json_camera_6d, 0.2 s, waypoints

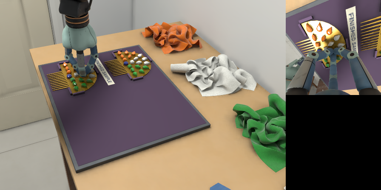R -173 -70 862, -3 77 63, 93 26 -26, 1, tips 0 -9 146, 8 4 146, -7 4 146. Base. Camera 1335, 3 -77 -63
{"arm": {"position": [-0.173, -0.070, 0.862], "rotation": [0.366, -0.582, 0.727, 0.930, 0.257, -0.263], "gripper": 0.001, "thumb": [0.000, -0.009, 0.146], "index": [0.008, 0.004, 0.146], "middle": [-0.007, 0.004, 0.146]}, "base": [0.000, 0.000, 0.000]}

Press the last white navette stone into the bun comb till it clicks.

{"arm": {"position": [-0.173, -0.063, 0.867], "rotation": [0.366, -0.581, 0.727, 0.930, 0.257, -0.262], "gripper": 0.005, "thumb": [0.000, -0.010, 0.146], "index": [0.010, 0.005, 0.147], "middle": [-0.009, 0.005, 0.147]}, "base": [0.001, 0.001, 0.000]}
